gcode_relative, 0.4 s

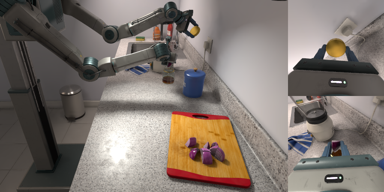R 747 40 139, 32 80 -50, 93 -37 0, 29. L 900 146 289, 75 33 -57, -35 -53 -77, 63. Camera 576 -1075 529, 2 87 -49, 100 -2 0

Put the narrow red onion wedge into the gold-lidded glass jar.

T1 G91 G1 X0.1 Y0.1 Z-20.5 A0.0 B0.0 C0.0 S26.7
T2 G91 G1 X0.0 Y0.0 Z0.0 A0.0 B0.0 C0.0 S53.3
